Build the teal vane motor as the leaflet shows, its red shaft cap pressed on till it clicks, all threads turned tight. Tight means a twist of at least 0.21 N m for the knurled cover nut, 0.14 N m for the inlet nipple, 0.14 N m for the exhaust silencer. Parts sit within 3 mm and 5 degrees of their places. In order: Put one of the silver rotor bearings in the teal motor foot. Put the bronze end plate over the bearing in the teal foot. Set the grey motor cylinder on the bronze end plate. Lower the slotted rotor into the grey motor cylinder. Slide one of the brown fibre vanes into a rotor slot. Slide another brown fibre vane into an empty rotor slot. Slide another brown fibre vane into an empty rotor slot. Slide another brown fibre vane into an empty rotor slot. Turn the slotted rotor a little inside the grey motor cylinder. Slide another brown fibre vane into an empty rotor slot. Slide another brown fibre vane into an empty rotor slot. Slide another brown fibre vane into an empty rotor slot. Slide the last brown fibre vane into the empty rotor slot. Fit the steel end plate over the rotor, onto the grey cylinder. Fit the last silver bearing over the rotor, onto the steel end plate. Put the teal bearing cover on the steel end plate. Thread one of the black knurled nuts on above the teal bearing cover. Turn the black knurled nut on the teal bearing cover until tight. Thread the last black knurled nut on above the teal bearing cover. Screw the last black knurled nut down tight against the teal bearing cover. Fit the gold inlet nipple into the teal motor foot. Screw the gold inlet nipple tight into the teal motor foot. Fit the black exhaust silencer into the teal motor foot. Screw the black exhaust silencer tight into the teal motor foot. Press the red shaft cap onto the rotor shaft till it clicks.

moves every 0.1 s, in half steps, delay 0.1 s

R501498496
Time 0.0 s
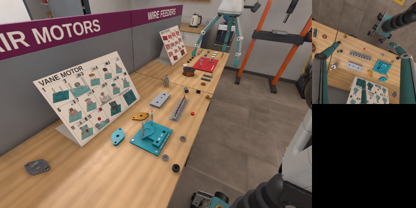C538 R568547401500600500442500419175t500404700i583548700m417548700e656475412

R496502494t500506500i495497500m505497500
R487508489t500512500i490494500m510494500
R483510487t500512500i490494500m510494500
Rt500511500i491495500m509495500
Rt500511500i490495500m510495500
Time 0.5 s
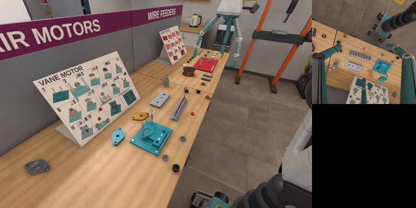C538 R566548400500600500441500419156t500416700i573542700m427542700e655474412

Rt500511500i491495500m509495500
Rt500511500i491495500m509495500
Rt500511500i491494500m509494500
Rt500511500i491494500m509494500
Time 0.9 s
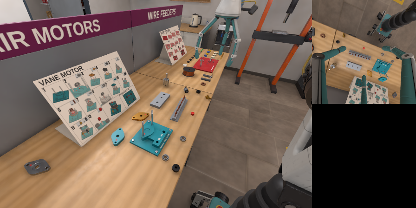C538 R566549400500600500441500419129t500430700i562536700m438536700e654474412

Rt500511500i490494500m510494500
Rt500511500i490495500m510495500
R500496494t500511500i490495500m510495500
R500494494t500512500i490494500m510494500
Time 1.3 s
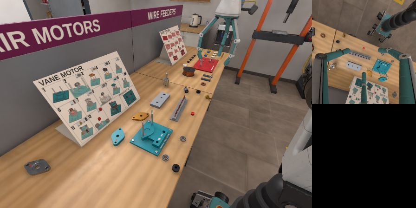C538 R566549400500600500442500419103t500443700i551529700m449529700e654474412

Rt500512500i490494500m510494500
Rt500512500i490494500m510494500
Rt500512500i489494500m511494500
Rt500512500i489494500m511494500
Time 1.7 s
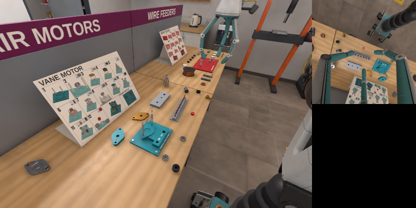C538 R566548399500600500441500419069t500461700i536521700m464521700e654474412

Rt500506500i490494500m510494500
Rt500504500i495497500m505497500
R501498498t500504499i497498499m503498499
R504496501t500509498i491495497m509495497
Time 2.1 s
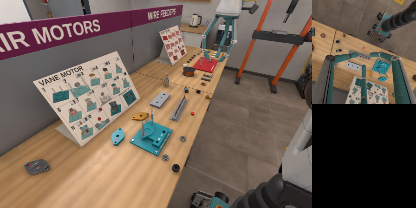C538 R566548399500600500442500419043t500472700i524514700m476514700e654474412

R507492505501498503500t500500499i499499500m501499500
R511488511502498505500t500497501
R517484517502496507500e536512501
R521480523503496508500e546514498
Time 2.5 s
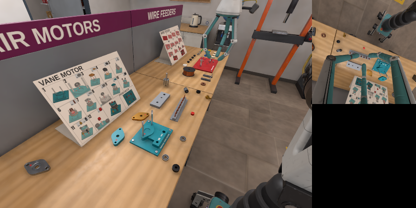C538 R566548400499600500442500419037t500475699i521512699m479512699e655474412

R526478527503494510500e553516497
R529476530504494512500e558524499
R534474534504492512500e565528499
R537472538503490514500e569534498
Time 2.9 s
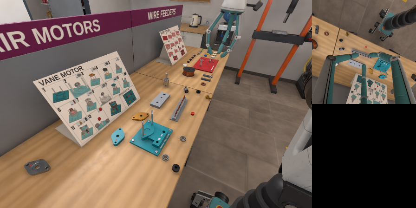C538 R569545405494600501444498417039t500474700i522513700m478513700e663476411

R541472539505488515500e574540498
R545472540504486517500e577548499
R547474539504484517500e578554502
R547476539506482519500e578562502
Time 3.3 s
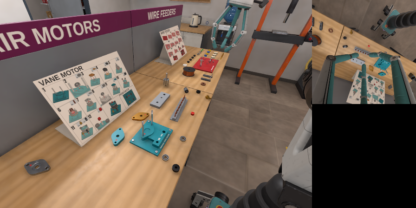C538 R575541412485599502450495414039t500474700i522513700m478513700e674482411

R547480539506480519500e578570504
R546484537507478522500e574580507
R543488533507474522500e569586509
R537492531509472523500e562592513
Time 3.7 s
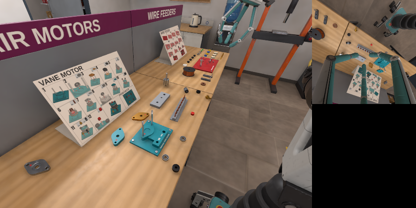C538 R582538419474597502460492409039t500474700i522513700m478513700e686491411

R532496527509468521500e551596517
R525498524511466521500e541600522
R516500519513462522500e531604527
R508502514515458523500e520608531
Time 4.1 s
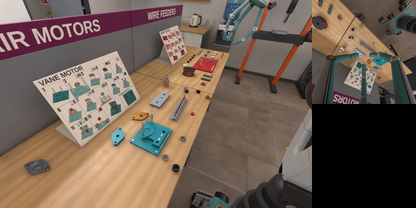C538 R586537424462592501476491403039t500474700i522513700m478513700e695505413

R497502507515454523500e505606536
R488502504517452522500
R477500498520450520500e478598545
R469498492524448520500e467592547
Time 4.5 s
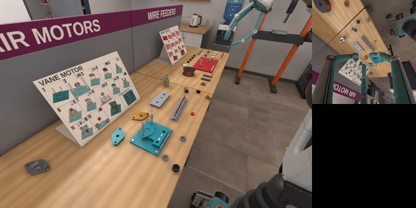C538 R586537426450587497501497400039t500474700i522513700m478513700e697521418

R458494486527446519500e458580548
R450488481529446520500e445564548
R441482475532444518500e440552546
R436482467532444517500
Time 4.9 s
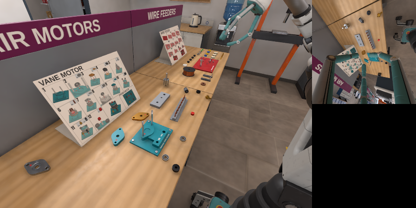C538 R581537425442581493528512405039t500474700i522513700m478513700e690535426

R423492460528448511500e412530552
R408512450517454500500e402510548
R396536441503464486500e390498546
R393554432494474476500e377494543
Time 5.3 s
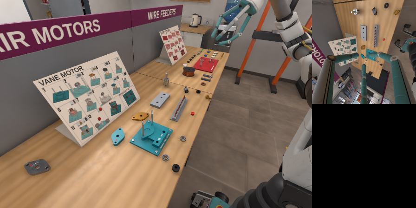C538 R570536420440579488552528420039t500474700i522513700m478513700e674542435

R395566426491482469500e368496538
R405570423492486465500e367490529
R414566418496488464500e368486520
R424562420503490465500e374478512
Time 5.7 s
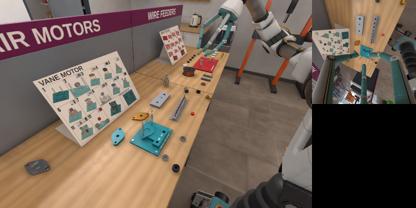C538 R554546408454586478566516427039t500474700i522513700m478513700e652541442

R434558421508492467500e379472503
R442554427513494466500e387470498
R453550433514494469500e392470491
R459546439515496472500e402466486
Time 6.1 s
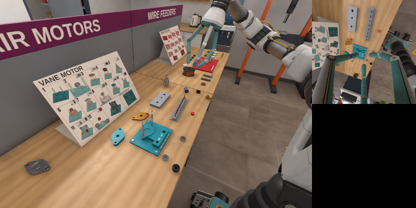C538 R545555398470593477571506430039t500474700i522513700m478513700e631536443

R467540445518496475500e412468484
R474534451519498477500e422464481
R478530457519498479500e431466480
R481526465518500481500e439472481
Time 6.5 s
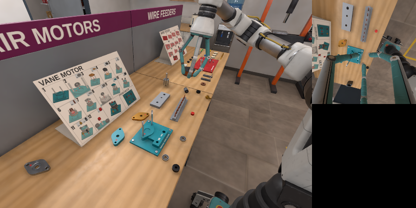C538 R539564388488598486573500432039t500474700i522513700m478513700e615531440

R485522471516500485500e451476482
R490520477515500489500e461482485
R492512482512500492500e473480487
R497510486509500493500
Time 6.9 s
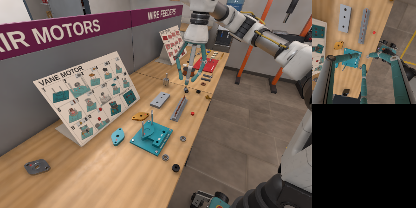C538 R537568384497600495574499432039t500474700i522513700m478513700e605526437

R497506490506500496500
hold
hold
hold
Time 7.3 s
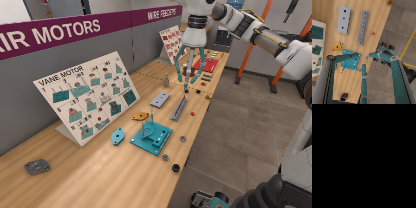C538 R536570383500600499573500432039t500474700i522513700m478513700e603524435

hold
R494488483500498500500e498484495
R488482465500494500500e490462488
R473494430502484501500e464446471
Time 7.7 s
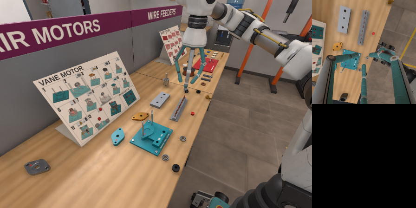C538 R536569382500600499574500433039t500474700i522513700m478513700e602524435

R459516399502474501500e438456461
R451544375502464501500e410482451
R447560369500456500500e398504446
R447574369500448500500
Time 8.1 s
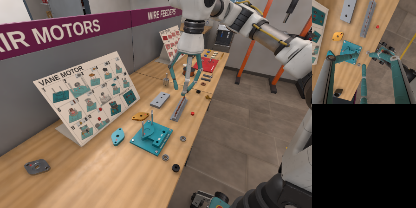C538 R530572368500600501583500444039t500474700i522513700m478513700e593516429

R452584373500442500500
R456596379498440499500
R458606390500442500500
R462618402497446501500
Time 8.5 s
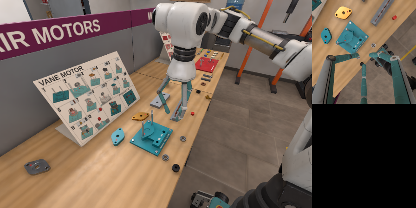C538 R522586348501600501596499471039t500474700i522513700m478513700e576520419

R468626415499450502500
R476628433499458502500
R484622451499468502500
R492606469499480502500
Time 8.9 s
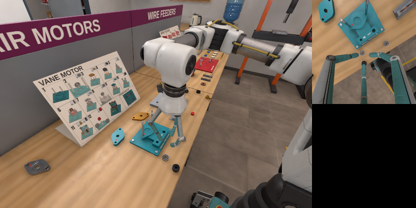C538 R518603336501600501600499495039t500474700i522513700m478513700e564531411

R498582484
R500552494
R500526496
hold
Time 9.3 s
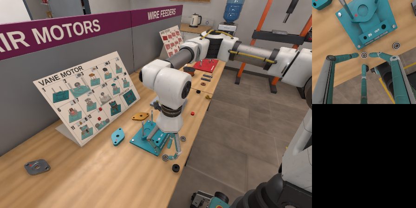C538 R516618333500600500600500504039t500474700i522513700m478513700e562539408

hold
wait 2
R503508499
R502518501500498500500
R502528501
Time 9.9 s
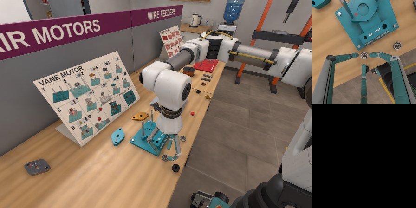C538 R516619333500600500600500504039t500474700i522513700m478513700e561540408

R503532499
R501530498
R501524496
R501518498
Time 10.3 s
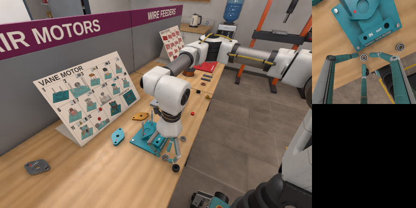C538 R517624333500600500600500505039t500474700i522513700m478513700e562543409

R501514498
hold
hold
hold
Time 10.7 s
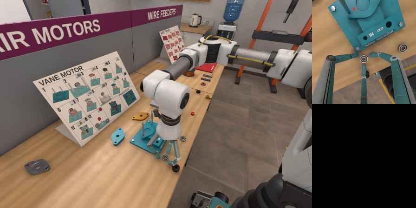C538 R517627333500600500600500505039t500474700i522513700m478513699e562544409

Rt500505500i496498500m504498500
R501500496
Rt500506500i496498500
Rt500505500i496498500m504498500
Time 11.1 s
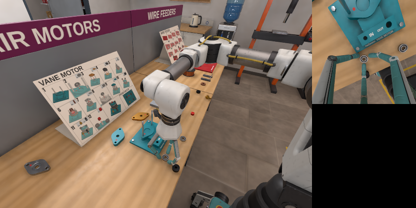C538 R517627333500600500600500505032t500478700i519511699m481511699e562544409

Rt500501500i499500500m501500500
R501500498t500507497i491495497m509495497
Rt500514495i483490494m516490494
Rt500517494i479488492m521488492
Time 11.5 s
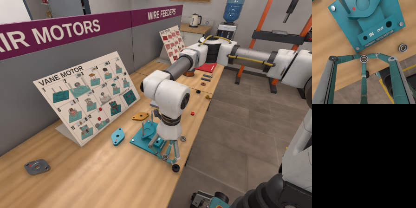C538 R517627333500600500600500505024t500482698i516509699m484510699e562544409

hold
Rt500514496
R501494498t500513496m521488492
R501468498i480490492
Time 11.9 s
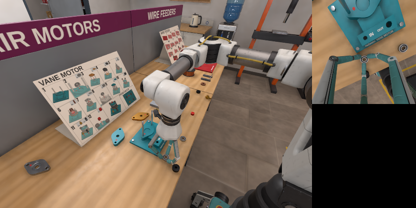C538 R517627333500600500600500505022t500484698i516508699m484509699e562544409

R498434499
R489398511500490500500
R479376528500478500500
R460370555500460500500i479491492
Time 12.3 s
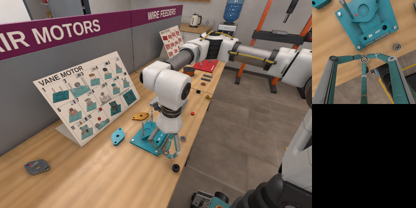C538 R516617334500600500600500507022t500484698i516508699m484509699e562540409

R443378581500448500500
R429398601500440500500
R423420612501440498500
R427448607500450500500
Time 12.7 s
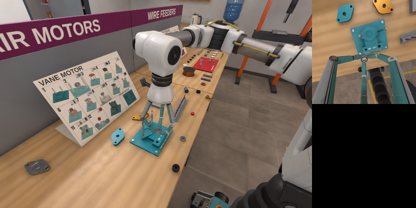C538 R507599347500600500594500533022t500484698i515509699m484509699e566531412

R440478591502462501500
R459524562502476501500
R476566536502486501500
R488600515t500512497m522489492
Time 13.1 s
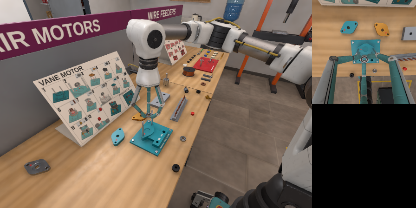C538 R498596361500600500586500552022t500484698i515509699m484509699e568530414

R494612504
R501602498i479492492
R501580496
R501550496
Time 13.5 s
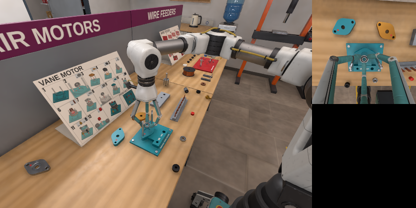C538 R497613362500600500585499553022t500483698i515510699m485509699e568538415

hold
hold
hold
Ri480490492m521490492
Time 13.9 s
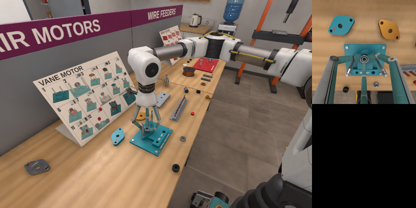C538 R497618362500600500585500553022t500484698i515510699m484509699e568542415

hold
hold
R501502498
R503506499
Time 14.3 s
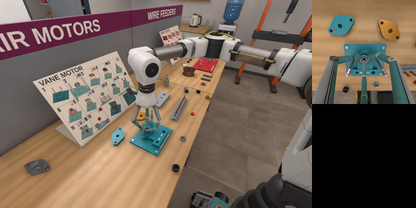C538 R497618362500600500585500553022t500484698i515510699m485510699e568542415

R503510499
R503510499
R503508497
hold
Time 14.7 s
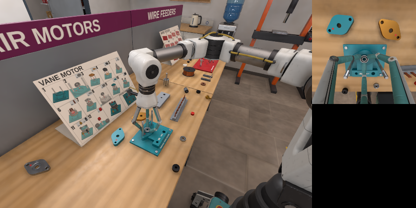C538 R497620362500600500585500553022t500484698i515510698m485510698e568543415

hold
Rt500510497i485492495m515492495
Rt500503499i495497498m505497498
Rt500499500i500501500m499500500
Rt500499500i501501500m499501500
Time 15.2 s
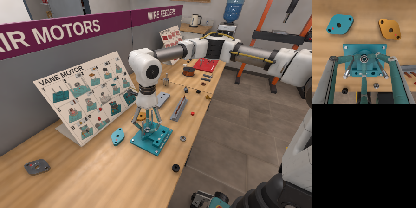C538 R497620362500600500585500553024t500483699i516510698m484510698e568543415

Rt500498500i501501500m499501500
Rt500498500i502502500m498501500
Rt500496500i503502500m497502500
Rt500496500i503503500m497502500
